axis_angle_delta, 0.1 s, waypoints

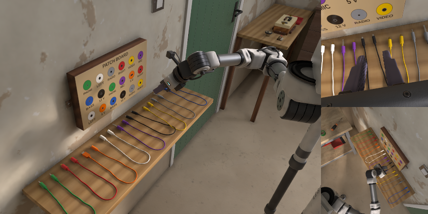R 718 -107 1020, 66 -12 -74, -18 -98 0, 28. Base. Camera 417 737 1608, 26 -75 -61, -93 -36 5

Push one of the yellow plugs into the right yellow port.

position: 1.5 -3.2 -4.7; rotation: -0.09 -0.29 -0.95 3.7
base: 0.0 -0.1 0.0
